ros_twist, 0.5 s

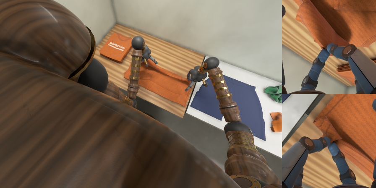R 696 -78 876, 15 3 -99, -18 98 1, 0, tips 0 -9 179, 115 0 177, 0 10 180, -115 0 177. L 572 370 954, 41 8 -91, -89 -17 -42, 0, tips 0 7 180, 115 0 177, 1 -11 179, -115 0 177. Base. Head 38 70. Camera 79 33 1657, 26 21 -94, 61 -79 0

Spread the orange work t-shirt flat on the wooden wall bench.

right_twist: {linear: {x: -0.005, y: -0.001, z: -0.003}, angular: {x: 0.00, y: -0.04, z: 0.00}}
right_gripper: {position: 0.000}
right_thumb: {thumb_x: 0.000, thumb_y: 0.000, thumb_z: 0.000}
right_index: {index_x: 0.000, index_y: 0.000, index_z: 0.000}
right_middle: {middle_x: 0.000, middle_y: 0.000, middle_z: 0.000}
right_ring: {ring_x: 0.000, ring_y: 0.000, ring_z: 0.000}
left_twist: {linear: {x: -0.020, y: -0.004, z: -0.008}, angular: {x: 0.01, y: -0.11, z: -0.01}}
left_gripper: {position: 0.000}
left_thumb: {thumb_x: 0.000, thumb_y: 0.000, thumb_z: 0.000}
left_index: {index_x: 0.000, index_y: 0.000, index_z: 0.000}
left_middle: {middle_x: 0.000, middle_y: 0.000, middle_z: 0.000}
left_ring: {ring_x: 0.000, ring_y: 0.000, ring_z: 0.000}
cmd_vel: {linear: {x: 0.000, y: 0.000}, angular: {z: 0.000}}
head: {pan: 0.00, tilt: 0.00}
